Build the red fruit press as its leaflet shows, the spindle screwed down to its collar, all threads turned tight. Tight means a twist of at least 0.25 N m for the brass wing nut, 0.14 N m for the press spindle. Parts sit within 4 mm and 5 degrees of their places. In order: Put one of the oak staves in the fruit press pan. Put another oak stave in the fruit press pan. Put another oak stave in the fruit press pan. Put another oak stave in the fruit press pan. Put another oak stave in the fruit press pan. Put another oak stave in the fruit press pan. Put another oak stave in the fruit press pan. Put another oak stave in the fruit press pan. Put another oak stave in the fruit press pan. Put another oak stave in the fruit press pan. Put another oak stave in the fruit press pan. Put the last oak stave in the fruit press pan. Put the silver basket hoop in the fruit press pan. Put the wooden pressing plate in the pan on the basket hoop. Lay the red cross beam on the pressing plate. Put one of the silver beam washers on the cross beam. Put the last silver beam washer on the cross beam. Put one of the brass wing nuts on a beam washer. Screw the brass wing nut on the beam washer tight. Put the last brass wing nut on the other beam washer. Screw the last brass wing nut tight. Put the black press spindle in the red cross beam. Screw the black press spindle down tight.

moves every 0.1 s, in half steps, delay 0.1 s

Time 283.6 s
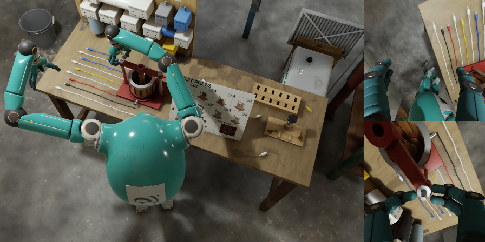C563 R430881531504600503421505439027t500476630i512521631m488519631e492836493 L342864488500600501572499570126t500575645i512426647m488426647e329838422

hold
hold
hold
Rt500501500
R500490500
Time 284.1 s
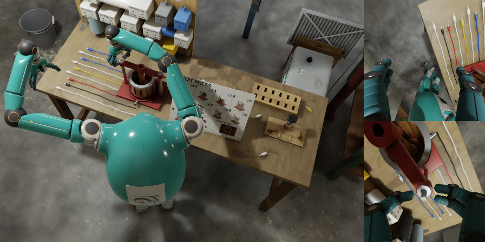C563 R430881531504600503421505439037t500472630i512526631m488526631e492836493 L342864488500600501572499570126t500575645i512426647m488426647e329838422

R500472500
R500462500
R500460500
R500470500
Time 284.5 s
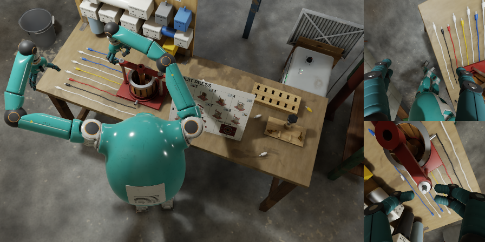C563 R430874531504600503421505439036t500473630i512526631m488526631e490833491 L342864488500600501572499570126t500575645i512426647m488426647e329838422

R500486500
R500498500
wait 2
Rt500498502i500502502m500502502
Rt500489509i500512510m500512510
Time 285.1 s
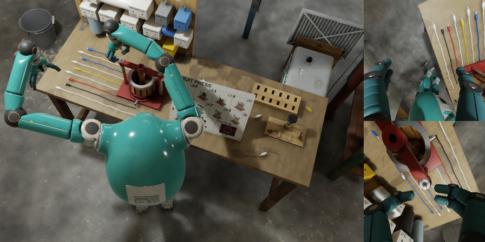C563 R430872531504600503421505439036t500473630i512526631m488526631e489832490 L342864488500600501572499570126t500575645i512426647m488426647e329838422

Rt500473516i500530516m500529516
Rt500461514i500537514m500537514
Rt500464507i500532507m500532507
hold
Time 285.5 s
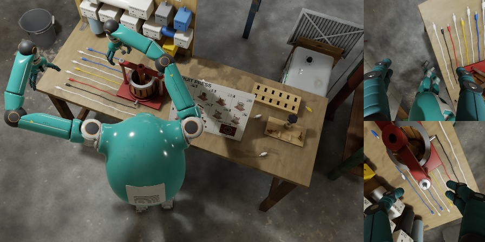C563 R430872531504600503421505439110t500436647i512563647m488563648e489832490 L342864488500600501572499570126t500575645i512426647m488426647e329838422

Rt500489499i500511499m500511499
Ri500506499m500506499
hold
R510490501t500509500i500491500m500491500
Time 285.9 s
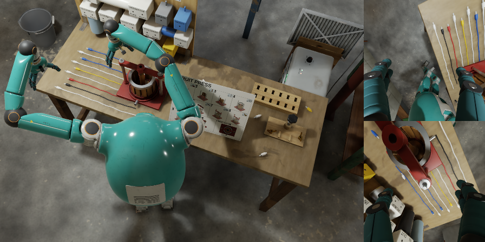C563 R430872531504600503421505439126t500425646i512573646m488574647e489832490 L342864488500600501572499570126t500575645i512426647m488426647e329838422

R528474501t500512500i500488500m500488500
R555466503i500488500m500489500
R585472504500498500500t500508499i500489499m500490499
R605482502500494500500t500507500i500489500m500489500
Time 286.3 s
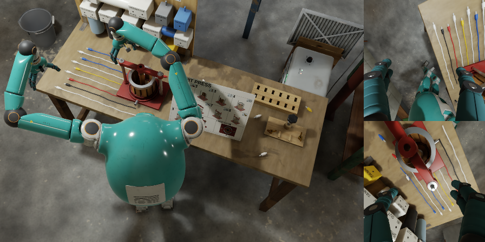C563 R442867531504600503421505438106t500437646i512559647m488560647e502828493 L341864488500600501572499570126t500575645i512426647m488426647e329838422

R609486501498486500500t500506500i500488500m500489500
R608490499498480500500t500506499i500488500m500488500e611486503
R608492497498476500500t500507499i500488500m500489500e609478489
R608494497498474500500t500507500i500488500m500489500e603488486
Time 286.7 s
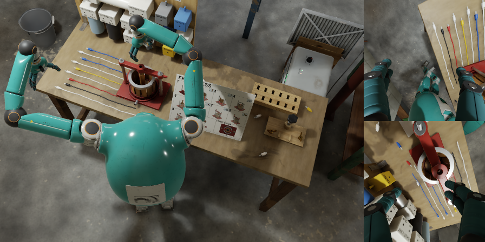C563 R462864531503600504429505430086t500444646i512547647m488548647e521826495 L342864488500600501572499570126t500575645i512426647m488426647e329838422

R608498497498474500500t500508500i500488500m500488500e599500484
R608500497498474500500t500509500i500488500m500488500
R608500497498474500500t500509500i500488500m500488500
R608500497498476500500t500509500i500495500m500489500
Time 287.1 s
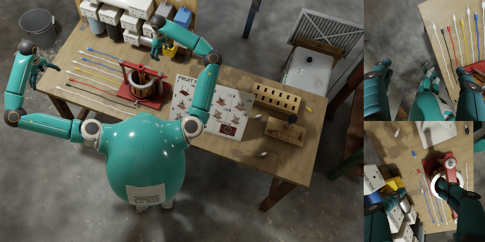C563 R486864531501600504445504417063t500454646i512534647m488535647e544825492 L342864488500600501572499570126t500575645i512426647m488426647e329838422

R606502495498476500500t500510500i500495500m500495500
R606504493498474500500t500512500i500497500m500496500
R606504493498474500500t500512500
R606506493498474498500t500502499i500497499m500496499
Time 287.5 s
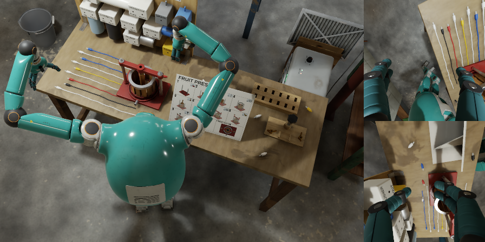C563 R510865530500600503462503408045t500466646i512527647m488527647e563829485 L342864488500600501572499570126t500575645i512426647m488426647e329838422

R606508493498474498500t500503499i500495499m500495499
R608508491498476500500t500501500i500499500m500499500
R607510489498476500500t500506500i500498500m500498500
R605512487498474500500t500506499i500498499m500498499
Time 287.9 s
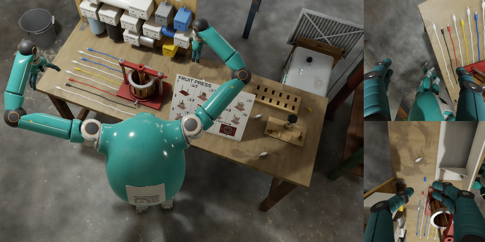C563 R537867527500600501482501402036t500471645i512525646m488524646e581834472 L342864488500600501572499570126t500575645i512426647m488426647e329838422

R605512487498474500500t500501500i500501500m500501500e545510443
R605512485500474498500t500500501m500503500
R605512481500474498500t500499501i500503501m500503501
R604516479498474500500
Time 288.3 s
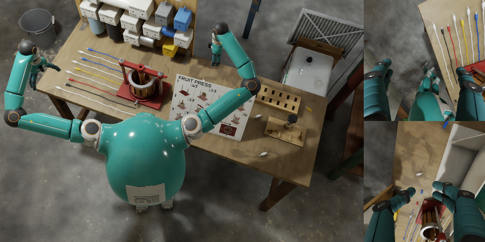C563 R557869524500600501500501400035t500473645i512525646m488525646e588836463 L342864488500600501572499570126t500575645i512426647m488426647e329838422

R602518478498474500500
R602518476500474498500
R602518472500474498500
R599518468498474500500
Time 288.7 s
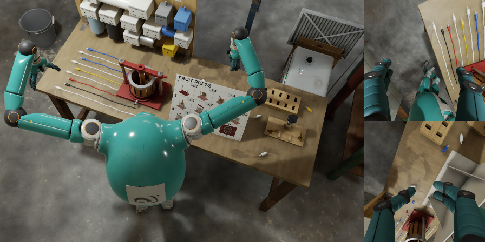C563 R580873519500600500519500402036t500473646i512526646m488526647e594839452 L342864488500600501572499570126t500575645i512426647m488426647e329838422

R599520464498474500500
R597522462500474498500
R596522458500474498500
R596520454500474500500
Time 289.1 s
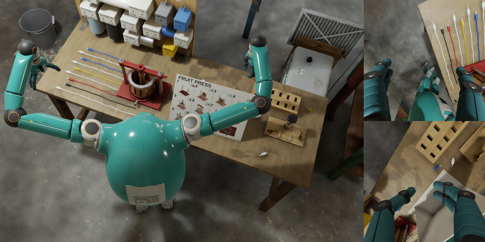C563 R605878509500600498540498408036t500473646i512526646m488526647e599840439 L342864488500600501572499570126t500575645i512426647m488426647e329838422

R594520452500474500500
R589522449500474498500
R589522445500474498500
R587522441500474498500
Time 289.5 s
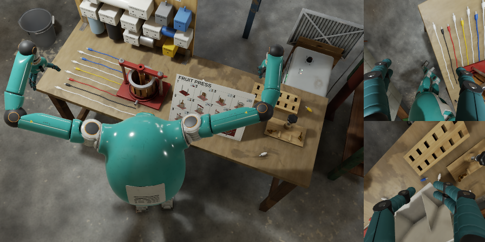C563 R625883498501600498557498418036t500473646i512526646m488526647e600839430 L342864488500600501572499570126t500575645i512426647m488426647e329838422

R584522439498474498500e501502472
R584520435500474498500e503506474
R580520434500474498500
R577520428500474498500
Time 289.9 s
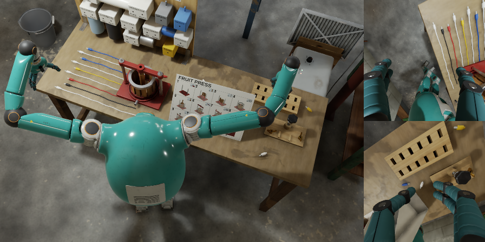C563 R644887483502600498572497431036t500473646i512526646m488526647e600840424 L342864488500600501572499570126t500575645i512426647m488426647e329838422

R575522424500474498500
R571522423500474498500
R568524421500474498500
R564530419500474498500
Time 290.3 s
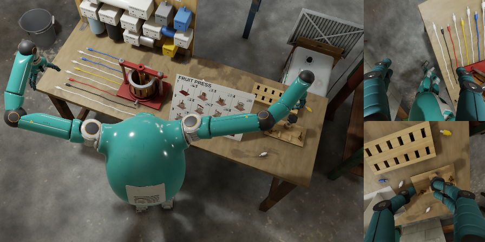C563 R659892466503600498584496446036t500473646i512526646m488526647e600840420 L342864488500600501572499570126t500575645i512426647m488426647e329838422

R560536420500474498500
R556546422500476498500
R551560427500476498500e508524501
R538564442500480498500
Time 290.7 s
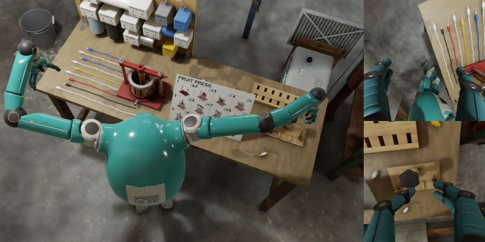C563 R670901451504600498592495460036t500473646i512526646m488526647e600841419 L342864488500600501572499570126t500575645i512426647m488426647e329838422

R526562461500490500500
R517558472
R514556478e503508534
R508550483e502500542
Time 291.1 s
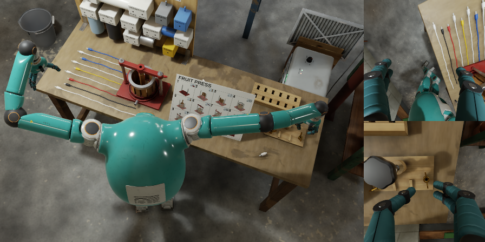C563 R676914443504600499594496467036t500473646i512526646m488526647e602846422 L342864488500600501572499570126t500575645i512426647m488426647e329838422

R505546489
R503542494
R502522498
hold
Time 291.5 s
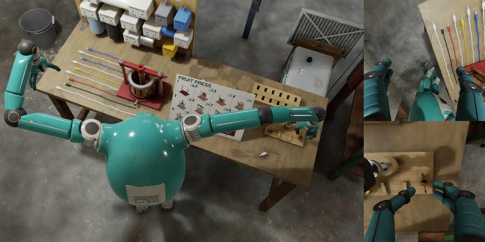C563 R677923441505600498595495468036t500473646i512526646m488526647e602848430 L342864488500600501572499570126t500575645i512426647m488426647e329838422

hold
R500500500
hold
hold
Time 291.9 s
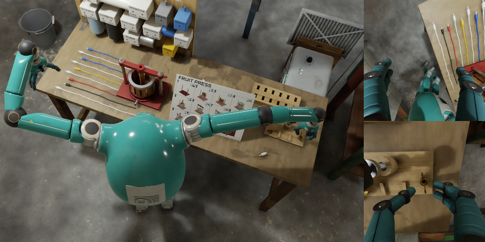C563 R677923441505600499595495468036t500473646i512526646m488526647e602848431 L342864488500600501572499570126t500575645i512426647m488426647e329838422

hold
R502516502
R504532504
R504540502
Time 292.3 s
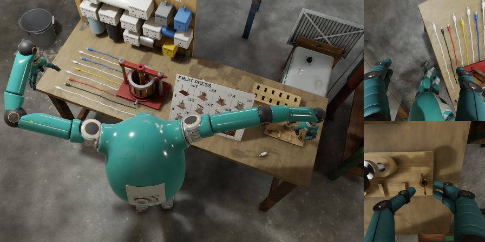C563 R677926442505600499595495468036t500473646i512526646m488526647e602851434 L341864488500600501572499570126t500575645i512426647m488426647e329838422

R502538500
R500532500
R500524500
R500512500
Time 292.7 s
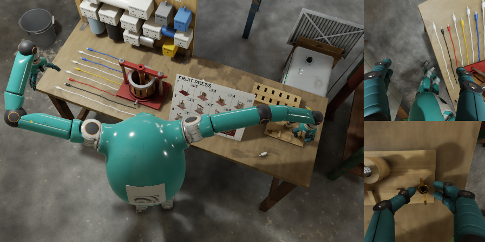C563 R678933442505600499595495468036t500473645i512526646m488526647e603855436 L342864488500600501572499570126t500575645i512426647m488426647e329838422

R500506500
hold
Rt500505500i500495500m500495500
hold
Rm500495500
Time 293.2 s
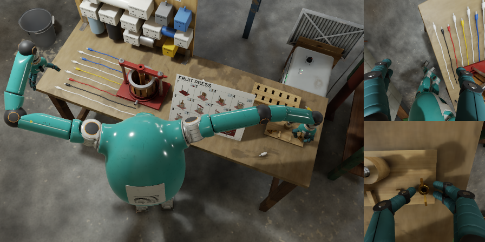C563 R677933442505600499595495468031t500475645i512523647m488523647e603856437 L341864488500600501572499570126t500575645i512426647m488426647e329838422

Rt500505500i500495500m500495500
Rt500505500i500495500m500495500
Ri500495500m500495500
Rt500505500i500495500m500495500
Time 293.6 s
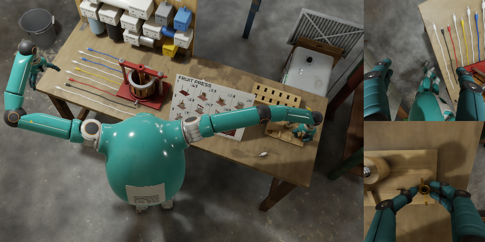C563 R677933442505600499595495468024t500478646i512518647m488518647e603856437 L341864488500600501572499570126t500575645i512426647m488426647e329838422

Rt500505500i500495500m500495500
Rt500505500i500495500m500495500
Rt500505500i500495500m500495500
Rt500501500i500499500m500494500
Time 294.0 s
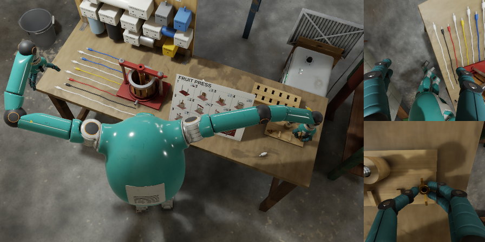C563 R677933442505600499595495468016t500481646i512514647m488513647e603856437 L341864488500600501572499570126t500575645i512426647m488426647e329838422

Rm500494500
Rt500503499i500498499m500499499
Rt500514495i500489496m500492496
Rt500525489i500482492m500485492
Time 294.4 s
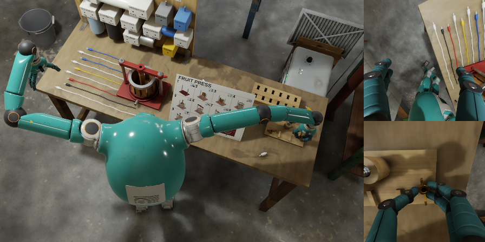C563 R678933442505600499595495468014t500480646i512513647m488510647e603856436 L341864488500600501572499570126t500575645i512426647m488426647e329838422

Rt500531484i500477489m500479489
Ri500477489
Rt500528485i500476488
Ri500474487m500485492
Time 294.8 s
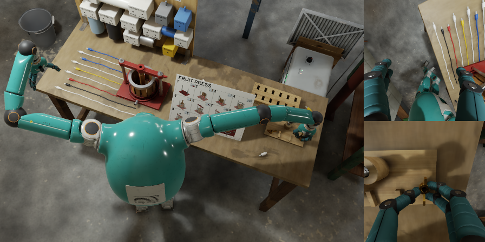C563 R678933442505600499595495469008t500485644i512513647m488506645e603856437 L341864488500600501572499570126t500575645i512426647m488426647e329838422

hold
hold
R500484500e501486488
R498458502e502470476
R494426505e496450464
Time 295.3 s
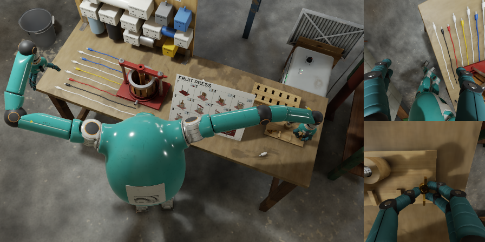C563 R678929442505600499595495468008t500485644i512513647m488506645e603852434 L342864488500600501572500570126t500575645i512426647m488426647e329838422

R487404511500498500500e492440459
R478396524500496502500e488440457
R472394537498492500500e484442459
R461406552500492500500
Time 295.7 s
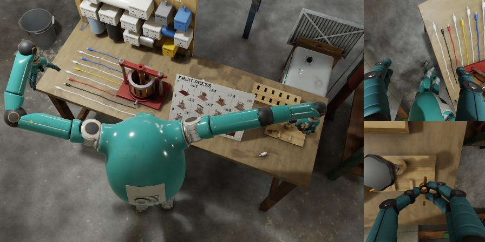C563 R674911445505600499595495470008t500485644i512513647m488506645e601843427 L342863488500600501572499570126t500575645i512426647m488426647e329838422

R452424563500492500500
R447438574502490500500
R442452580502490500500
R436464585500492500500
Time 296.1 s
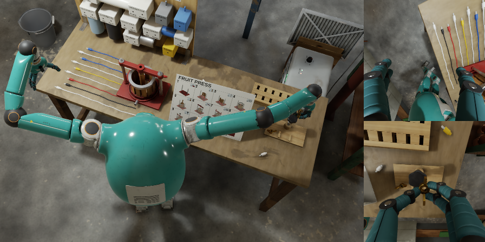C563 R662894461506600499597494477008t500485644i512513647m488506645e597832421 L342864488500600501572500570126t500575645i512426647m488426647e329838422

R432470585500492500500t500526486m500486493
R430476581500492502500
R427478578502492502500
R421482576502490502500
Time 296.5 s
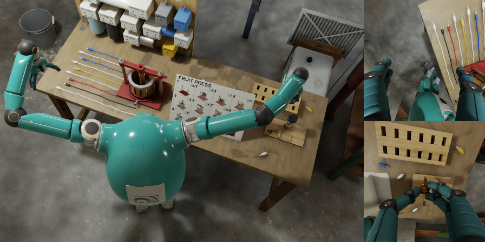C563 R647888480506600500598494482008t500485644i512513647m488506645e596830422 L342864488500600501572500570126t500575645i512426647m488426647e329838422

R417482573500490500500
R416480569500492500500
R412480565502492500500i500473486
R409480559502492500500
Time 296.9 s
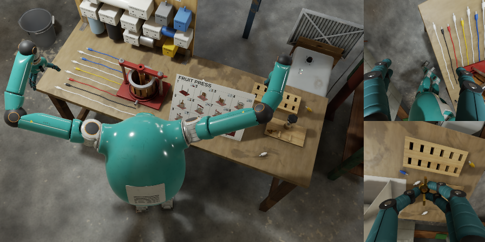C563 R628884495506600501599494489008t500485644i512513647m488506645e596831426 L342864488500600501572500570126t500575645i512426647m488426647e329838422

R407478556500492500500
R407480552500490502500
R404480548502490502500
R402478542502492500500
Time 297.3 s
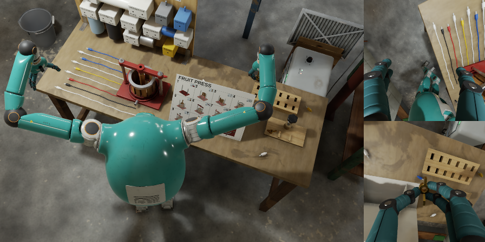C563 R607880507506600502600494496008t500485644i512513647m488506645e598836433 L342864488500600501572500570126t500575645i512426647m488426647e329838422

R399478538500492500500
R399478532500492500500e502544564
R396478529500492500500m500487494e495538567
R394476525500492500500e487528570
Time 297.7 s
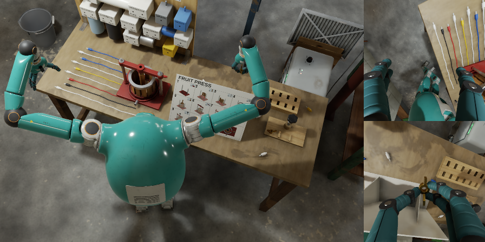C563 R587876513506600502600494501008t500485644i512513647m488506645e599843442 L342864488500600501572500570126t500575645i512426647m488426647e329838422

R393478519500490500500e480512564 Le500500498
R393478513500490500500e478494557
R392480507500492502500e473484553
R392478503500492502500e471480549
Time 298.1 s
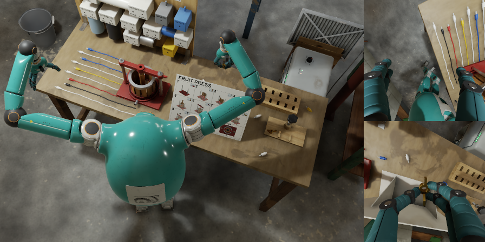C563 R563871517506600503599493508008t500485644i512513647m488506645e595846456 L342863488500600501572499570126t500575645i512426647m488426647e329838422

R392482501500492500500e465478552
R393478497500492500500e462468546
R393478493500492502500i500472485e458458540
R394480489500492502500e455456537
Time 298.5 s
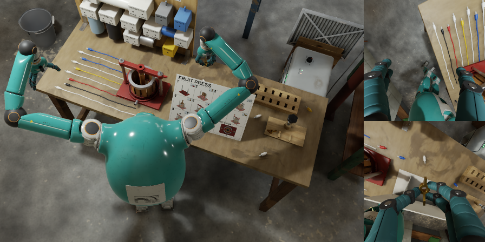C563 R540866517506600504599493514008t500485644i512513647m488506645e586840468 L342864488500600500572500570126t500575645i512426647m488426647e329838422

R394478487502492500500e449448533
R392482485500492500500e443446532
R394482483500492502500e439448530
R394484481500492502500e435454529 Le502498500
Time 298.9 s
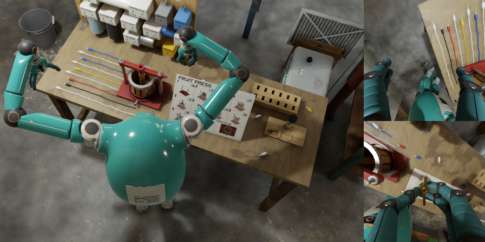C563 R516862514506600505598493519008t500485644i512513647m488506645e575829475 L342863488500600501572499570126t500575645i512426647m488426647e329837422

R396490480500492500500e429466533
R394498483500494500500e425478538
R400508484500496502500e429484533
R420518488
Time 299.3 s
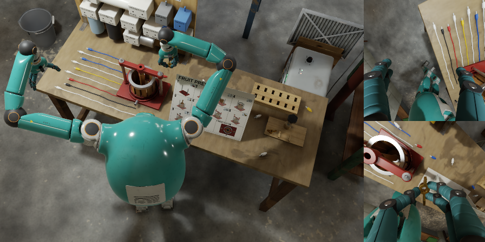C563 R489861509506600505597493525008t500485644i512513647m488506645e555821484 L341864488500600501572500570126t500575645i512426647m488426647e329838422

R449526493
R476520498
hold
R500500500
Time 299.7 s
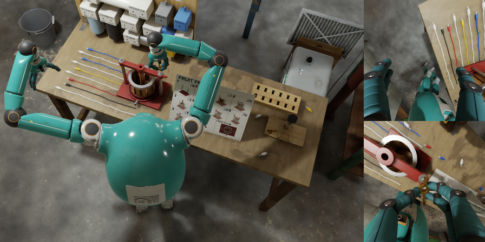C563 R482864509505600505597493525008t500485644i512513647m488506645e550821487 L342864488500600501572499570126t500575645i512426647m488426647e329838422

hold
R500502500i500471484m500488495
R500512502
R500524502502500498500
R500528502
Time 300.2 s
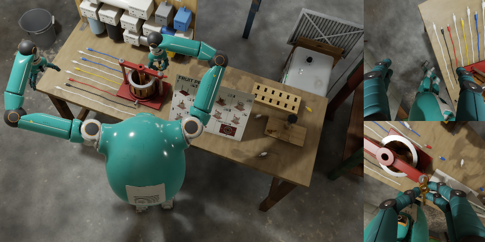C563 R482866509505600506597494525008t500485644i512513647m488506645e550822488 L342864488500600501572499570126t500575645i512426647m488426647e329837422

R500526502
R500520502502500500500
R500514500
R500512500
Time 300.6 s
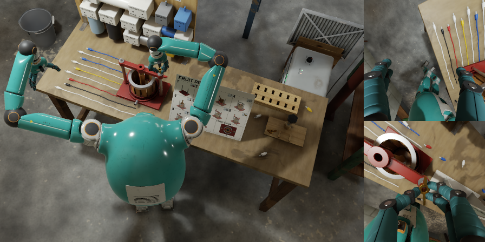C563 R482871509506600507597492525008t500485644i512513647m488506646e550824488 L342864488500600501572499570126t500575645i512426647m488426647e329837422

R500510500
R500506500
hold
hold
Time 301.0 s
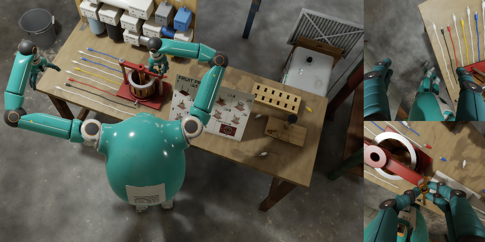C563 R482873509506600507597492525008t500485644i512513647m488506646e551824489 L342864488500600501572499570126t500575645i512426647m488426647e329837422

hold
R500508500
R500516500500504500500
R500514500500520500500
R498504500500542500500
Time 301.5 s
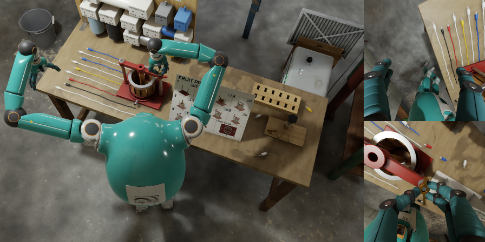C563 R482875509506600507597492524008t500485644i512513647m488506645e551825489 L342864488500600501572499570126t500575645i512426647m488426647e329837422

R498502502500566500500e488486497
R496502502500582498500
R496502504500588498500
R498502504500590500500
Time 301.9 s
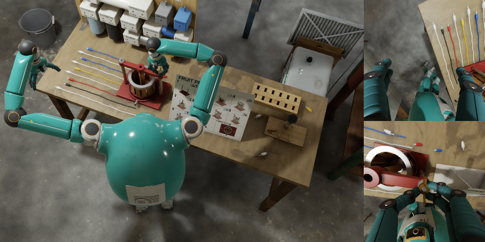C563 R482875509509600503598492479008t500485644i512513647m488506645e548823489 L342864488500600501572500570126t500575645i512426647m488426647e329838422

R498502504502592500500e493482493
R498502504502588498500
R500502504500574498500t500525487i500470483
R500502504500554500500
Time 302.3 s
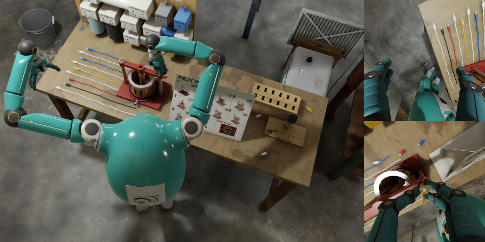C563 R481875510509600497563492423008t500485644i512513647m488506645e546820488 L342864488500600501572499570126t500575645i512426647m488426647e329838422

R500502504500530500500
hold
hold
Rt500520491i500477488m500491496
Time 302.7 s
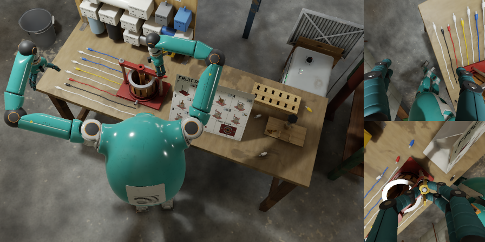C563 R481875510508600494541492409008t500485644i512513647m488506646e546819487 L342864488500600501572499570126t500575645i512426647m488426647e329838422

Rt500507498i500492497m500497499
Rt500499500i500501500m500501500
Rt500498500i500502500m500502500
Rt500497500i500502500m500503500
R502502500t500496500i500503500m500504500
Rt500487500i500512499m500520500
Rt500485500i500515499m500525500
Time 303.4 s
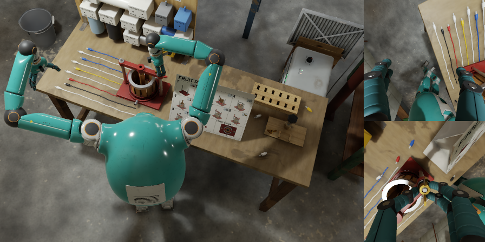C563 R481876510508600495541492409021t500479645i512519647m488513646e546819487 L342864488500600501572499570126t500575645i512426647m488426647e329838422

Rt500490501i500512500m500523500
Rm500510500
R500498500502500502500i500502500m500501500
R506488495507500509500
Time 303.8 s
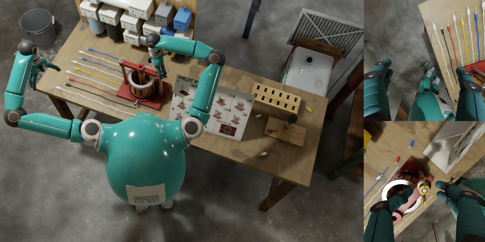C563 R481876510508600495541492409047t500468646i512531647m488533646e547819487 L342864488500600501572499570126t500575645i512426647m488426647e329838422

R515478492510500515500
R531484489507500511500
R543494488
R540500478t500499500
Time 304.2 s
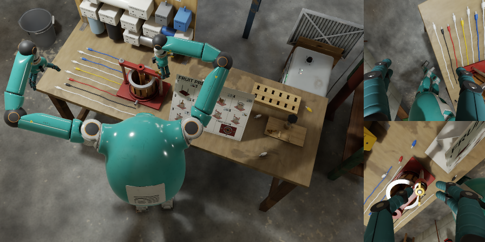C563 R487872508500600500542500409046t500468646i512531647m488531646e557819482 L342864488500600501572499570126t500575645i512426647m488426647e329838422

R533502467500498500500e535494472
R518500458498480500500
R504500457498458500500t500503499
R483502472498444500500t500504499
